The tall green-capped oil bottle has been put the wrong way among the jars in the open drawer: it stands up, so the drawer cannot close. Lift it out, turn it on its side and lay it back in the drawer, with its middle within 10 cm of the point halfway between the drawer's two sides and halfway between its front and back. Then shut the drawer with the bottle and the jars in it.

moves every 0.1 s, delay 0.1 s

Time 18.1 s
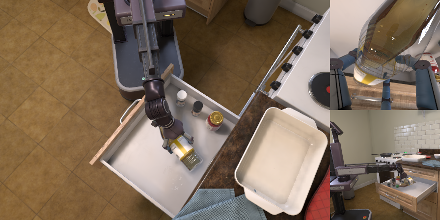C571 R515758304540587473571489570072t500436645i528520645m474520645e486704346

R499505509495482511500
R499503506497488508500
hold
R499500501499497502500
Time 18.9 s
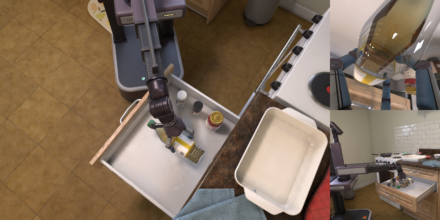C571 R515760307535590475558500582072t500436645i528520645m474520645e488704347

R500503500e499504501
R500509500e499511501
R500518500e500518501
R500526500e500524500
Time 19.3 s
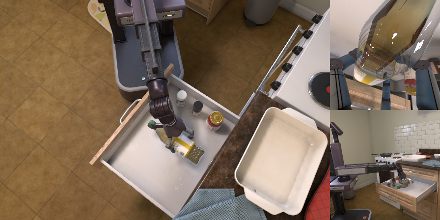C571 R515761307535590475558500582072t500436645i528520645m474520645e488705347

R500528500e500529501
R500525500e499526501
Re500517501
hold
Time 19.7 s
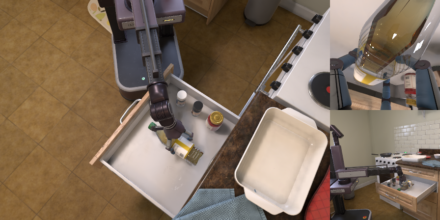C571 R515770307535590475558500582072t500436645i528520645m474520645e488713347

R499501501
hold
hold
hold
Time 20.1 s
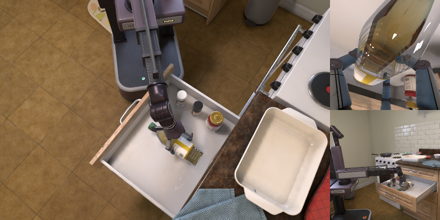C571 R515771307535590475558500582072t500436645i528520645m474520645e488715347

R500500500
hold
R500501500
R500502500
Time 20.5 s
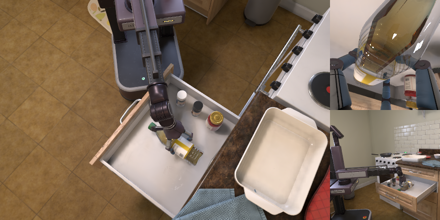C571 R515771307535590475558500582072t500436645i528520645m474520645e488715347

R500503500
R500504500
R500504500
R500505500e499506501
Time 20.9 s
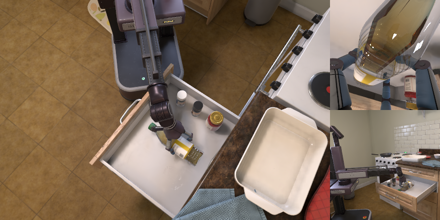C571 R515772307535590475558500582072t500436645i528520645m474520645e488716347

R500505500e500507500
R500506500e499507501
R499506500e500507501
R500498500i494473492e499498500
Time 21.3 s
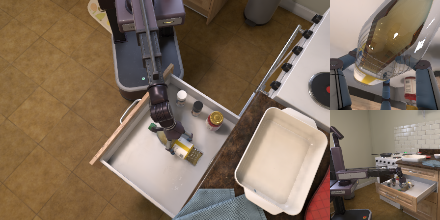C571 R515773307535590475558500582072t500435645i527519644m474519645e489718347

Ri474481487m525481486e500497499
hold
hold
Ri477475486m521477487
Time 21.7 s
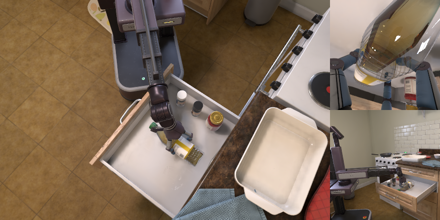C571 R515773307535590475558500582068t500439646i523524644m479523644e489717347

R500500500t500521499i488489495m511490495
Rt500499500i502500501m499499501
Rt500499500i503500501m498499501
Rt500498500i504499500m496499500
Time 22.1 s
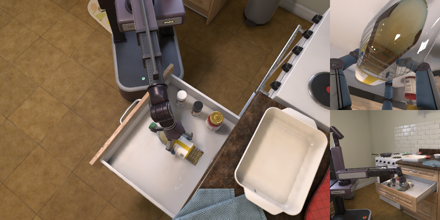C571 R515773307535590475558500582073t500435645i524526645m479525644e489717347

Rt500499500i503499500m496499500
Rt500499500i503500500m496499500
Rt500496500i515504501m484505501
Rt500492501i529511501m469509502
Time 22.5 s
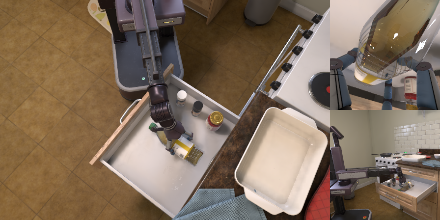C571 R515773307535590475558500582077t500433645i527526645m475525644e489717347

Rt500489501i533510500m462511500
Rt500488501i525508500m473508500
Rt500493501i515504500m486505500
Rt500496500
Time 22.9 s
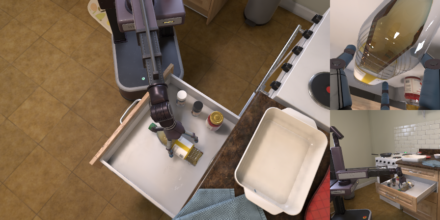C571 R515773307535590475558500582133t500419646i561536646m438536646e489717347

hold
Rt500501500
Rt500504500
Rt500505500
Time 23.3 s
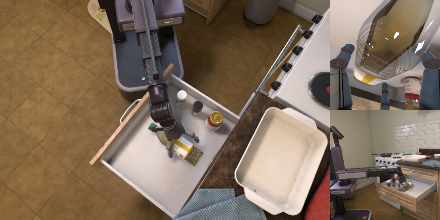C571 R515773307535590475558500582138t500419647i565538646m435538647e489717347

Rt500505500
Rt500504500
Rt500502500
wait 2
R500497500
R500490500e499491500
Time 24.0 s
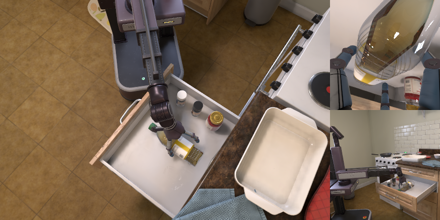C571 R515773307535590475558500582134t500425647i565538646m435538647e489717347

R500481500e499482500
R499472500e498475501
R500465500e497471502
R500463500e496470502
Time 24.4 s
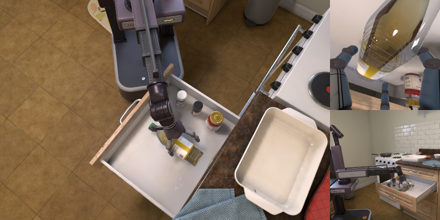C571 R515767307535590475558500582134t500425647i565538646m435538647e488710347

R500464500e498470501
R500465500e499470500
R500465500e499470500
R500466500e499470500
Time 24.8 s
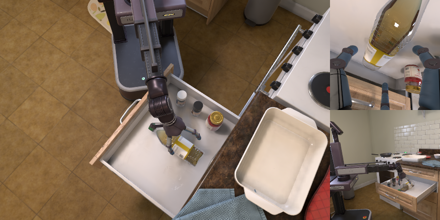C571 R515757307537589474558500582134t500425647i565538646m435538647e488702347

R500466500e499470500
R500465500e499470500
R500467500e500470499
R500472500e502471498
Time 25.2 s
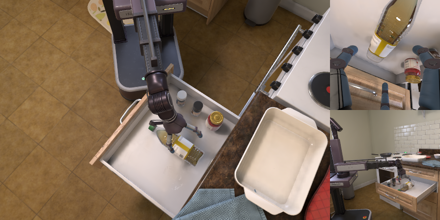C571 R515746307536589474558500582134t500425647i565538646m435538647e488690347

R500481500e502479497
R500490500
hold
hold
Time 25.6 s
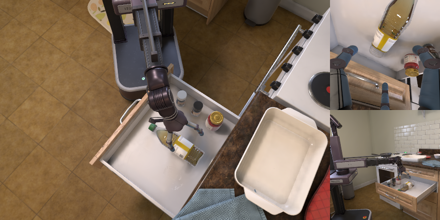C571 R515740307535590475558500582134t500425647i565538646m435538647e489685347

R495500504500501500500
R487500509501502500500t500499500m499500500
R474500518501503500500
R461500527502505499500t500498500i501501500m499501500
R448500535502507499500t500499500
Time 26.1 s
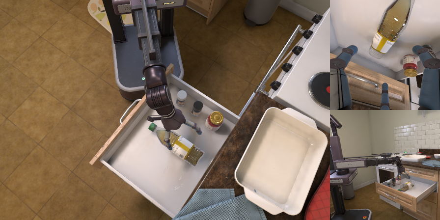C571 R510740310535590475560499580136t500424647i565538646m434538647e483685351

R439500542503509499500t500499500i502501500m499501500
R434501545503510499500t500499500i501500500
R432501546503511499500t500498500i501500500m498501500
R432501545503512499500t500499500
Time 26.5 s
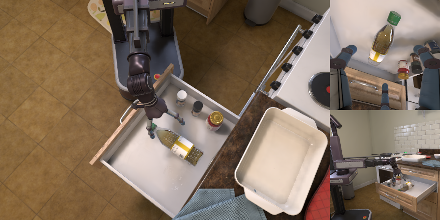C571 R493740321534590474566496575139t500423647i567539646m433539646e471685362

R431501545503513499500t500499500i501501500
R431501544503514499500
R431501544503515499500t500499500i501501500m499500500
R432501542503515499500t500499500
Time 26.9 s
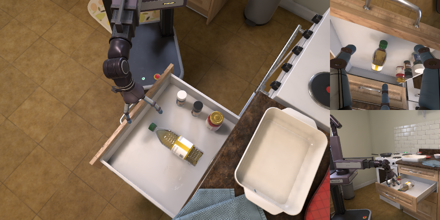C571 R471741336532591473576493565142t500421647i568540646m432540646e454685378

R434501541503515499500t500498500i502501500m498501500
R441501536502514499500
R450501530502512500500
R464500522502509500500t500499500
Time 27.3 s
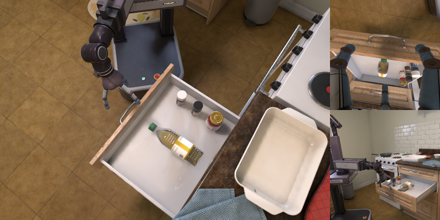C571 R447741350528591470586489549142t500419646i571541646m429541646e436685394

R476501515501506500500
R487500508
hold
hold
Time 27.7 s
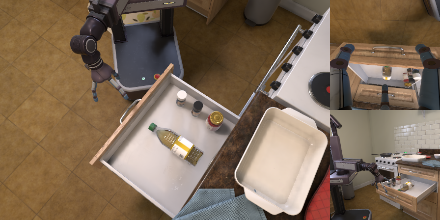C571 R439741355527591469589489543142t500418646i571541646m429541646e432685398

hold
R500500500
R500504500e500503499
R500510500e500510499
R500519500e500518499
R500528500e501525498
